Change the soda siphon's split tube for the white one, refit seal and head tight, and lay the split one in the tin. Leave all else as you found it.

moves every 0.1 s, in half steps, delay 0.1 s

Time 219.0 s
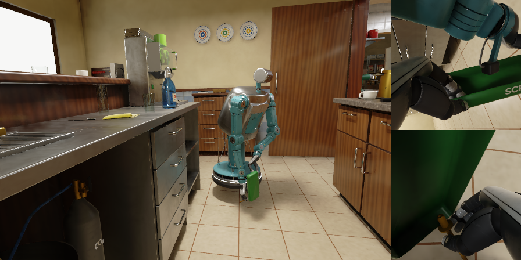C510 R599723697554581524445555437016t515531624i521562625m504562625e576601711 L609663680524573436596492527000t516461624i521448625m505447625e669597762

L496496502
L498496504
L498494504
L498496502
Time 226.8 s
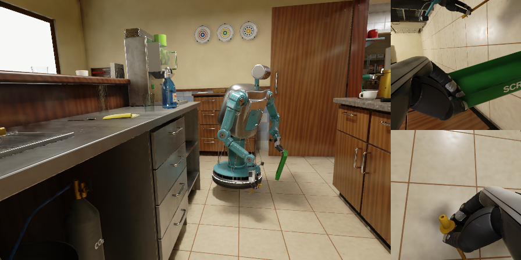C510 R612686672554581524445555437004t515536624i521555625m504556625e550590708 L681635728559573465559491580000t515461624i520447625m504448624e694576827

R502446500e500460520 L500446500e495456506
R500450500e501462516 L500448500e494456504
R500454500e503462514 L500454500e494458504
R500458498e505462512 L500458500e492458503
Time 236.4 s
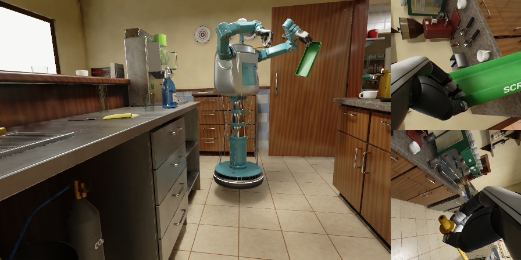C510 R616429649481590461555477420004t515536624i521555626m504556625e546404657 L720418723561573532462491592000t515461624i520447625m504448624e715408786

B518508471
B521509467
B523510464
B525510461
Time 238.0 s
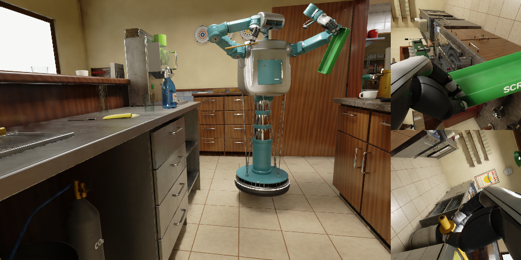C510 R581429619461590480495476403004t515536624i521555626m504556625e530404668 L708418615568573489525491596000t515461624i520447625m504448624e742408668

B549519423
B550519422
B551520421
B552520419
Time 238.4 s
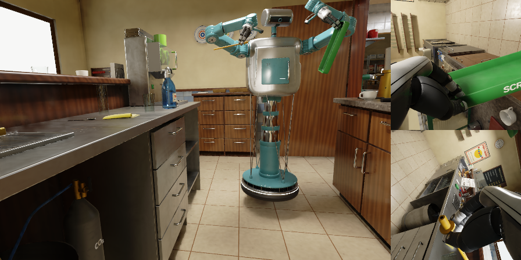C510 R566429615458590489475476406004t515536624i521555626m504556625e527404673 L690418584564573475545491589000t515461624i520447625m504448624e736408635

B553520418
B554520417
B554520416
B554520415
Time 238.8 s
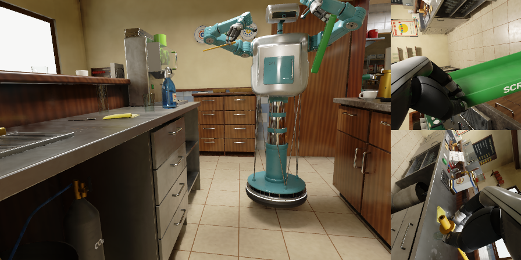C510 R547429614457590500452477416004t515536624i521555626m504556625e525404680 L659418552555573460566491574000t515461624i520447625m504448624e717408590

B555521415
B555521415
Lt500485494i500509497 B555521415
B555521415
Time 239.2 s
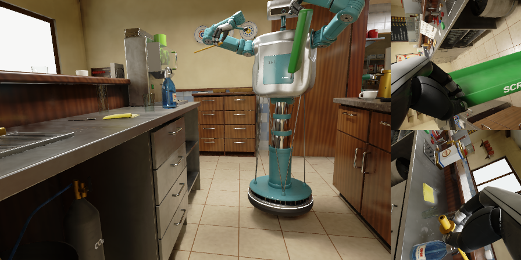C510 R527429619458590513429477434004t515536624i521555626m504556625e524404690 L615418527541573445585491552000t515461624i521447625m504448624e677408542

B554520415
B554520416
B553520417
B553520418
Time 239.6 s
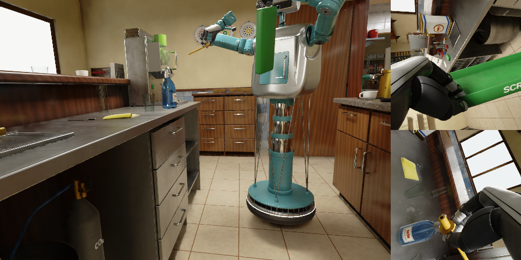C510 R510429629463590523414477454004t515536624i521555626m504556625e526404698 L571418517525573436596491528000t515461624i521447625m504448624e635408515

B552520420
B551520421
B550519422
B549518424
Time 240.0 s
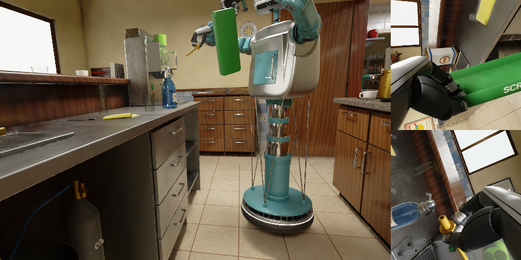C510 R499429640469590531406477474004t515536624i521555626m504556625e529404703 L534418517511573432599491506000t515461624i521447625m504448624e601408503

B547518426
B546518428
B544518430
Lt501485494i498510495 B543517433
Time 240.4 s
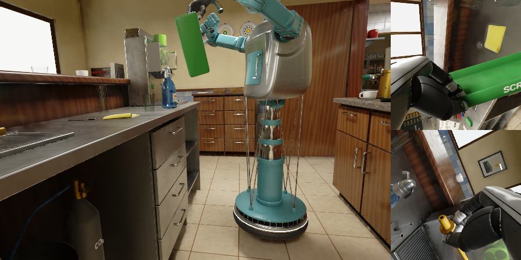C510 R489429655478590537403477499004t515536624i521555626m504556625e535404709 L492418528493573432598491481000t515461624i521447625m504448624e548408497

B541517436
B540516438
Li500509496 B538515441
B536514444
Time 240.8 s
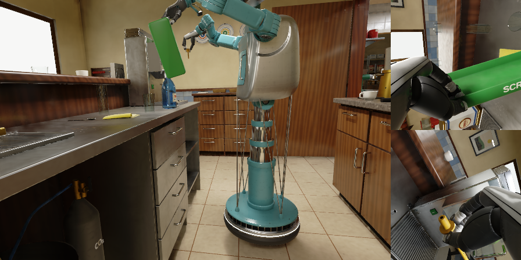C510 R484429669486590541404477518004t515536624i521555626m504556625e539404713 L462418543480573434592491462000t515461624i520447625m504448624e511408502

B533514447
B531513450
R502500500502500500500 B529512454
B527511458
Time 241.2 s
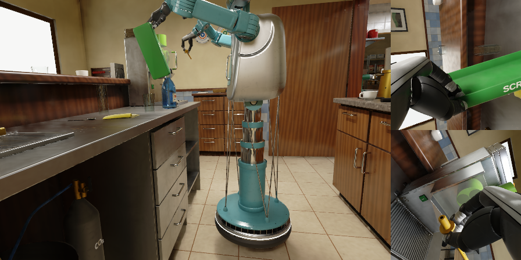C510 R482429679491590543408477531004t515536624i521555626m504556625e543404714 L443418557471573438586491450000t515461624i520447625m504448624e489408509

B524511462
B522510465
B520509468
B518507472
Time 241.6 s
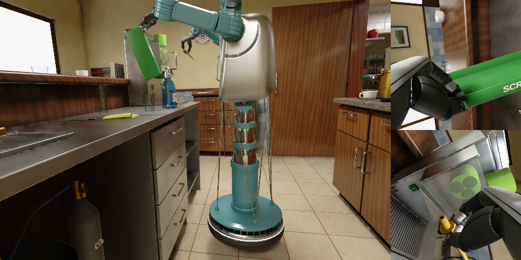C510 R482429687497590544412476541004t515536624i521555626m504556625e546404715 L429418571464573442579491440000t515461624i520447625m504448624e468408518

B515506477
B512506481
B509505484
R502498498 B507503488
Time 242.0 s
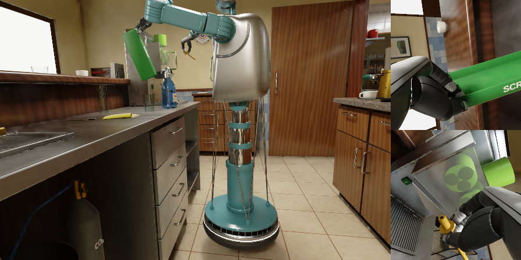C510 R482430692500590544415477547004t515536624i521555626m504556625e548404716 L421418580460573444575491434000t515461624i520447625m504448624e455408525

B505502493
hold
hold
hold
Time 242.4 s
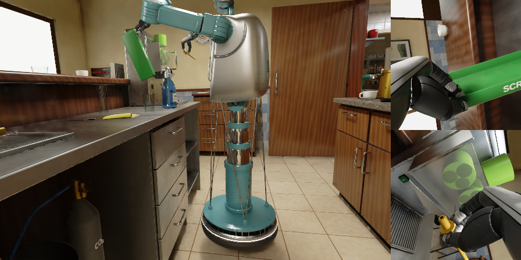C510 R482429694501590544416477549004t515536624i521555626m504556625e549404716 L419418583459573445574491433000t515461624i520447625m504448624e451408527

hold
hold
Lt500485495m501507496
hold
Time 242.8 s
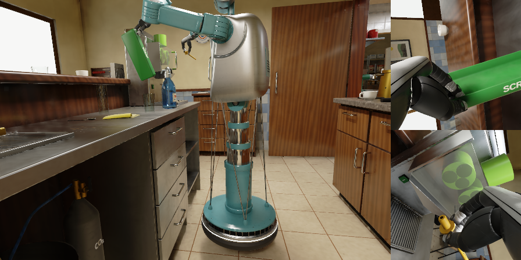C510 R482429694501590544416477549004t515536624i521555626m504556625e549404716 L419418583459573445574491433000t515461624i520447625m504448624e451408527

hold
L498502504
L493504509502498500500e502492500
L487508513502496500500e504482504
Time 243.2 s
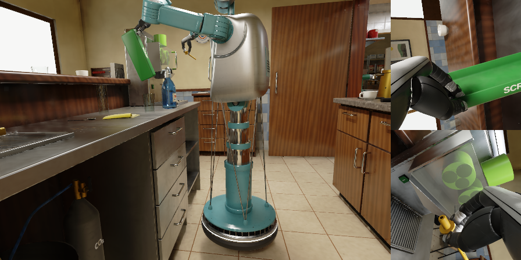C510 R482429694501590544416477549004t515536624i521555626m504556625e549404716 L419419583459573445574491433000t515461624i520447625m504448624e451408528

L483510517502494500500e505480508
L478514522504494500500e503484514
L472518528504494500500e503484516
L467522535506492499500e502486526
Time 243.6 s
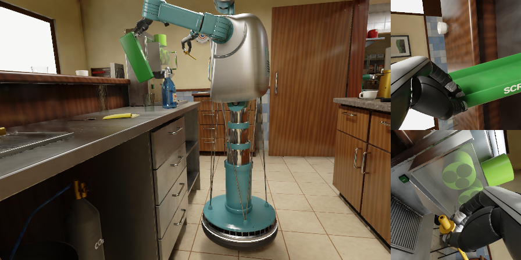C510 R482429694501590544416477549004t515536624i521555626m504556625e549404716 L415422587462574445577492436000t515461624i520447625m504448624e452405529

L465524539506490499500
L466528543506488499500
L468532545506488499500
L472534545506488501500
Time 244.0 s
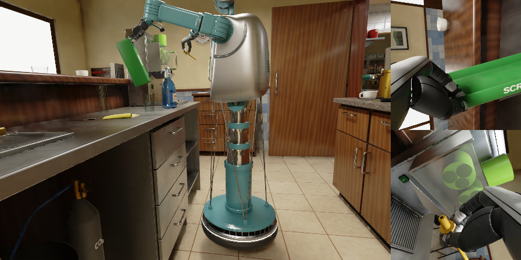C510 R482429694501590544416476549004t515536624i521555626m504556625e549404716 L408427596468576444582493443000t515461624i520447625m504448624e452404537

L478534546508488501500
L484534548508488499500
L488538549506488499500
L492540551506488499500
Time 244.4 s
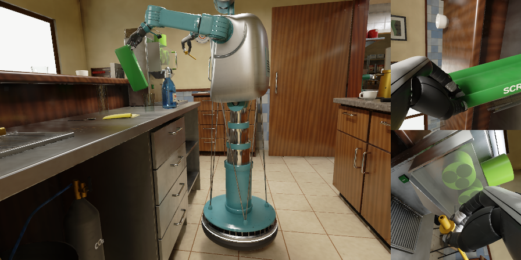C510 R482429694501590544416476549004t515536624i521555626m504556625e549404716 L403436607474580445587495452000t515461624i520447625m504448624e452409552

L498540550508486499500
L500540550508486499500
L500540550508486499500
L500540550508488501500
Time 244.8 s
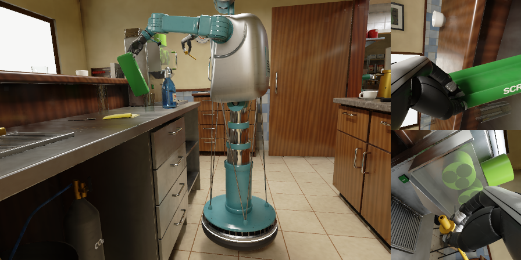C510 R482429694501590544416477549004t515536624i521555626m504556625e549404716 L403445618481583447592496461000t515461624i520447625m504448624e455414565

L500538548506488501500
L500534542506488499500
L501528538506490499500
L501522530506492501500
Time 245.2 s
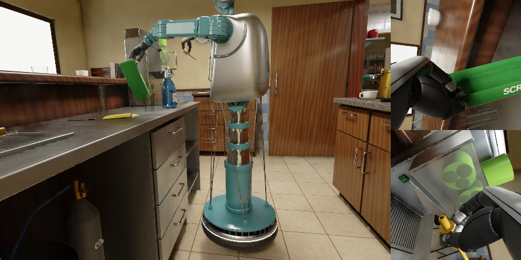C510 R482429694501590544416477549004t515536624i521555626m504556625e549404716 L403453626486585449595497469000t515461624i520447625m504448624e460417574

L500518524504494502500
L499514516502496500500
L501508512502498500500
L501502506
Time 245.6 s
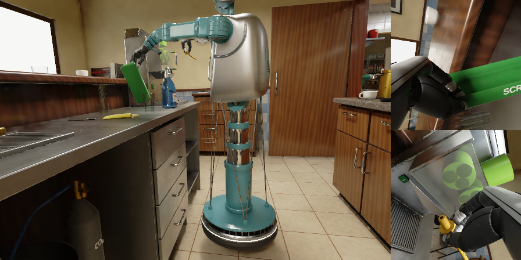C510 R482429694501590544416477549004t515536624i521555626m504556625e549404716 L403456631488586450596497473000t515461624i520447625m504448624e465419582

hold
hold
L500502502t500483493i500510496m501508496
L498506502t501479491i500513495m501509495
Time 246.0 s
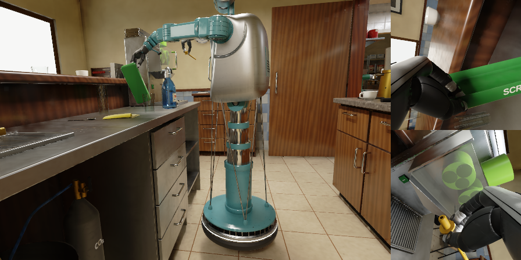C510 R482429694501590544416477549004t515536624i521555626m504556625e549404716 L403457631488586450596498473000t515461624i520447625m504448624e466419583

L496512504t501478491i499514494
L496518504
L496524502
L494526501502500500500
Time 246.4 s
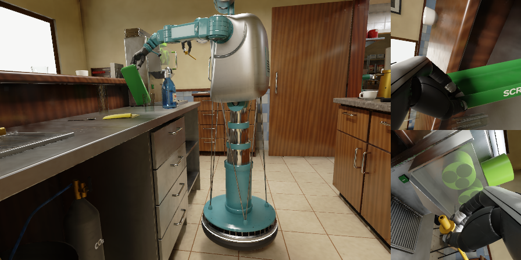C510 R482429694501590544416477549004t515536624i521555626m504556625e549404716 L403460632488586450596498473000t514460624i519447625m505448624e466421585

L493526493504498500500
L492522481508498499500
L493524468512498497500e454508436
L495530460516498497500t504478491i502512495e449510422
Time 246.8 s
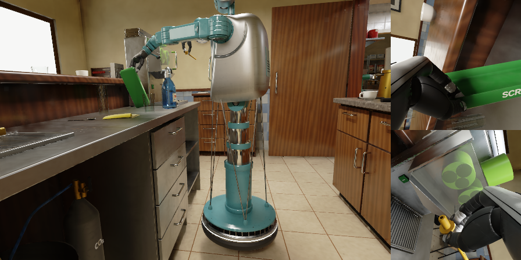C510 R483429693500590544416476549004t515536624i521555626m504556625e549404716 L401465628489588455596499474000t513460624i518448625m505448624e461424577

L494532454518496496500
L496524450518496494500
L498522450518496494500i499513494
L498526452516496497500
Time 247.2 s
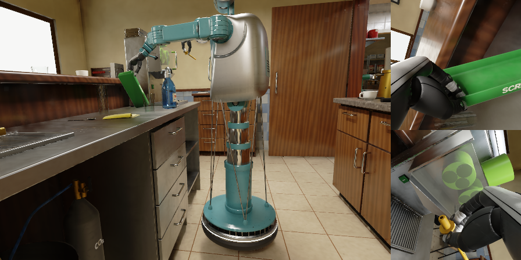C510 R482429694500590544416477549004t515536624i521555626m504556625e549404716 L400471619493594466597499476000t514460624i521448625m506447625e452428560

L498530454516496497500
L496532456518496494500
L497536460520494494500
L495538464518494494500
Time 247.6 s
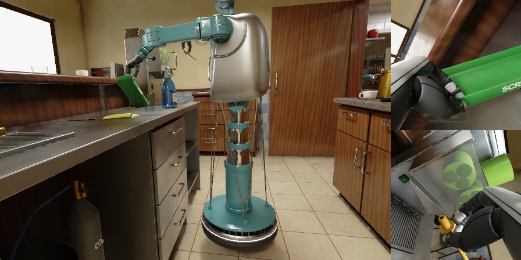C510 R482429693500590544416476549004t515536624i521555626m504556625e549404716 L400478610496598479598499479000t514460624i519448625m506447625e450433545

L493542466518496496500
L493544470520496496500e500522450
L492546475520496494500t504478490i501511495m499510494
L492548479518496494500
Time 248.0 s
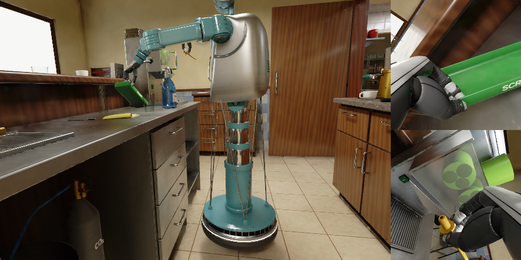C510 R482429693500590544416477549004t515536624i521555626m504556625e549404716 L398488604500600493598499482000t514460624i519448624m505447625e450439534

L491550483518496496500
L491550485518496496500
L491550485518494496500
L491552489518494496500
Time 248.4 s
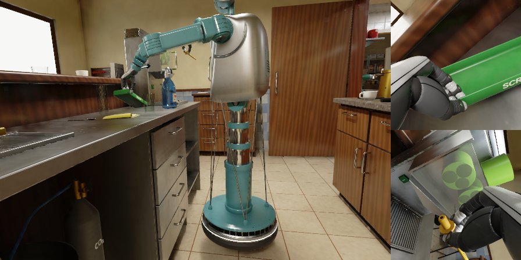C510 R482429694500590544416476549004t515536624i521555626m504556625e549404716 L397499601503600506599498485000t514460624i520448624m503447624e452446528

L491552489518496496500
L491550491518496496500
L493546491516496497500
L495540492514496499500
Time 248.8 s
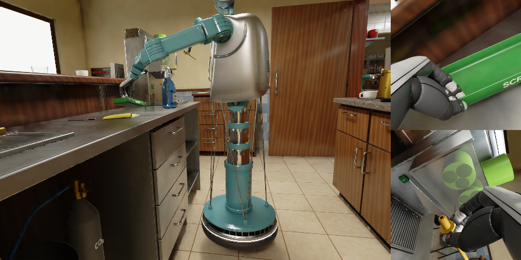C510 R482429694500590544416476549004t515536624i521555626m504556625e549404716 L395508600506598518599497487000t514460624i520449624m503447625e453451525

L498528496510498499500
L498518498506498499500
L498508498
hold
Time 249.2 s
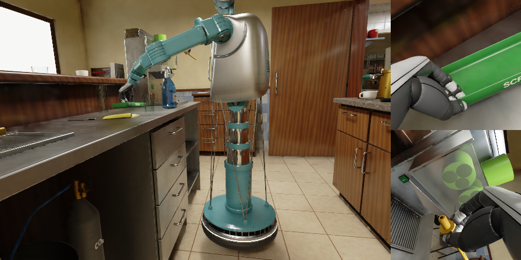C510 R482429694501590544416477549004t515536624i521555626m504556625e549404716 L395514599506597525599497489000t514460624i520449624m503447625e455455523

Rt499505499
Lm502512493
L500500500
L500502500
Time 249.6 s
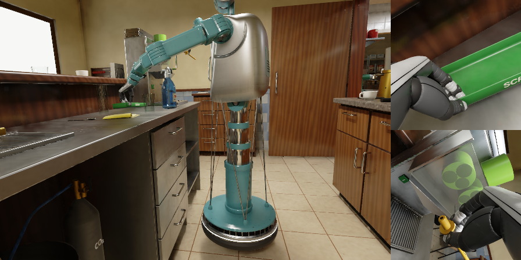C510 R482429694501590544416476549004t515536625i521555626m504556625e549404716 L394514599506597525599497489000t515460624i521449624m507447624e455455523

L500504500
L502510498
L502514498
L502514496t505477490m497511494e498500502
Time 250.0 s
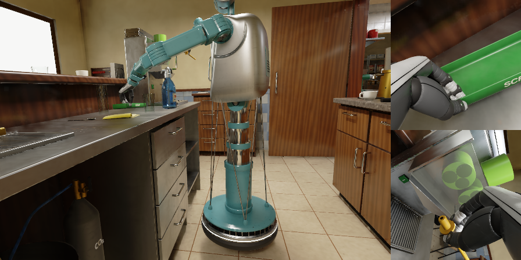C510 R482429694501590544416477549004t515536625i521555626m504556625e549404716 L395515599506597524599497489000t515460624i521449624m508447624e456455523

L502514496
Rt501504499m500499500 L502514496
L502516496
L500512498
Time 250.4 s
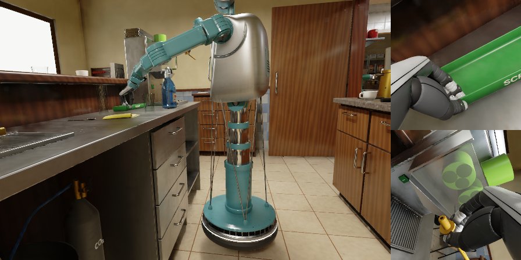C510 R482429694501590544416476549004t515536625i521555626m504556625e549404716 L395518598506597524599497489000t515460624i521449624m507447625e456456523

L500508498
hold
hold
Lt505477490i499509496m498512493
hold
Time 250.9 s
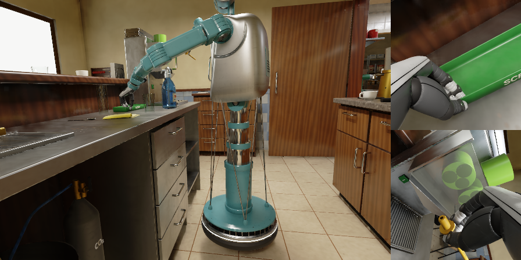C510 R482429694501590544416477549004t515536625i521555626m504556626e549404716 L395520598506597525599497489000t515460624i521449624m507447625e456457523

L500500500t504483493i500507497m497510494
Lt501494498i500502499m498504498
Lt500501500i500499500m500499500
Lt500501500i500499500m501499500
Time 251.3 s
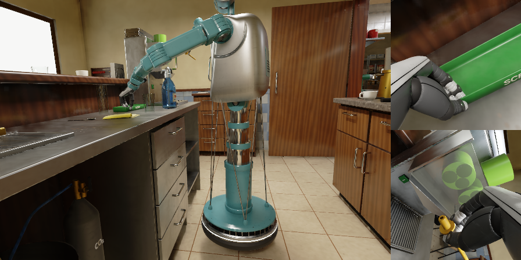C510 R482429694501590544416477549004t515536625i521555626m504556626e549404716 L395520598506597524599497489000t515462624i521448624m507447625e456457523

Lt500501500i500498500m501498500
Lt500502500i500497500m500498500
Lt500505500i500493500m500494500
Lt500508500i500490501m499491501
